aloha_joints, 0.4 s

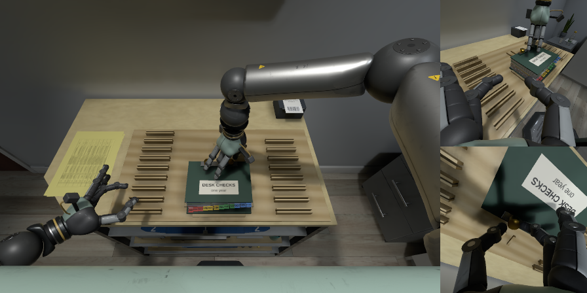R joints 91 14 -109 94 -71 -1 42, 497 -34 117, 0 0 -100, -61 80 0, 22, tips 0 -21 144, 23 79 145, 0 19 146, -23 88 140. L joints 13 95 -88 129 37 19 136, 348 263 172, 66 -69 -30, -72 -69 0, 38, tips 0 29 144, 23 -101 130, 0 -27 147, -23 -102 129. Torso joints 829. Base. Head 0 55. Camera 126 3 725, 57 0 -82, 0 -100 0
[0.222, 1.662, -1.542, 2.243, 0.645, 0.334, 2.370, 0.30, 0.000, 0.029, 0.144, 0.023, -0.101, 0.130, 0.000, -0.027, 0.147, -0.023, -0.102, 0.129, 1.583, 0.251, -1.896, 1.639, -1.243, -0.016, 0.733, 0.18, 0.000, -0.021, 0.144, 0.023, 0.079, 0.145, 0.000, 0.019, 0.146, -0.023, 0.088, 0.140, 0.829, 0.000, 0.000, 0.000, 0.001, 0.959]

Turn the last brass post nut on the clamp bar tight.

[0.222, 1.665, -1.541, 2.248, 0.644, 0.331, 2.368, 0.30, 0.000, 0.029, 0.144, 0.023, -0.103, 0.129, 0.000, -0.027, 0.147, -0.023, -0.102, 0.130, 1.689, 0.327, -1.942, 1.731, -1.195, 0.065, 0.735, 0.38, 0.000, -0.035, 0.145, 0.023, 0.094, 0.136, 0.000, 0.033, 0.147, -0.023, 0.096, 0.135, 0.828, 0.000, 0.000, 0.000, 0.001, 0.959]
